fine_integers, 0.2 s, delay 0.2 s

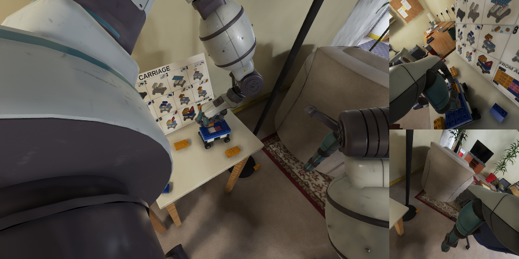R 596 73 1001, 0 0 -100, 100 0 0, 119, tips 21 -14 152, 30 130 154, 6 130 155. L 456 441 845, -3 2 -100, 98 -18 -3, 13, tips 24 -34 134, 26 -79 135, 9 -55 79. Base. Head 58 53. Camera 144 63 1454, 31 51 -80, 85 -52 0
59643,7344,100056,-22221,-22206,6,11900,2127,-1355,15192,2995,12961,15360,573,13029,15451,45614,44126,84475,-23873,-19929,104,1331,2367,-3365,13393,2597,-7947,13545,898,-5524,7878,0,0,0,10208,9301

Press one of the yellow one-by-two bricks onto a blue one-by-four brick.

59665,7376,100051,-22220,-22205,10,11900,2124,-1353,15192,2996,12954,15362,572,13023,15453,45572,44090,83318,-23867,-19925,107,0,2436,-4062,13131,2722,-7174,13228,899,-5531,7874,7,-7,1,10206,9301
